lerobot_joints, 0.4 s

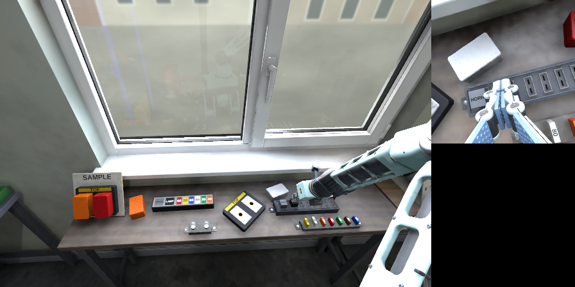R joints 33 45 22 114 19 1 126, 585 -76 94, 45 12 -88, 26 -96 0, 0. Torso joints 426. Base. Camera 5 154 777, 78 17 -60, 22 -98 0
{"j1.pos": 32.8, "j2.pos": 44.6, "j3.pos": 22.2, "j4.pos": 113.5, "j5.pos": 18.7, "j6.pos": 0.7, "j7.pos": 126.3, "grip.pos": 0, "t1.pos": 426.4, "forward.pos": 0.0, "left.pos": 0.0, "turn_left.pos": 0.0}

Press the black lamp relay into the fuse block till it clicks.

{"j1.pos": 33.0, "j2.pos": 46.2, "j3.pos": 22.4, "j4.pos": 113.2, "j5.pos": 18.5, "j6.pos": -0.5, "j7.pos": 125.8, "grip.pos": 0, "t1.pos": 426.4, "forward.pos": -0.1, "left.pos": 0.0, "turn_left.pos": 0.0}
